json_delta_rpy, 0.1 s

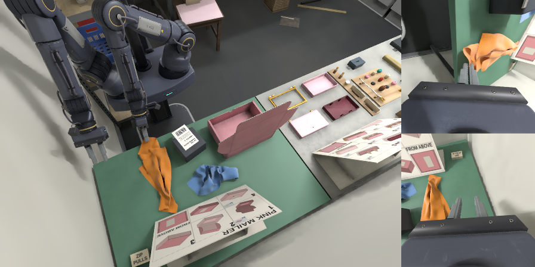R 434 -313 1006, 70 -12 -71, -18 -98 -1, 30. L 346 -132 862, 59 -15 -79, 80 -1 60, 2. Base. Camera 855 -50 1754, -42 17 -89, 42 91 -3

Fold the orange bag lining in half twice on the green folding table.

{"right": {"position": {"x": 0.0, "y": 0.3, "z": 0.1}}, "left": {"position": {"x": 10.0, "y": 0.9, "z": 19.7}, "rotation": {"roll": 1.8, "pitch": -0.3, "yaw": -4.7}, "grip": 0.00}}
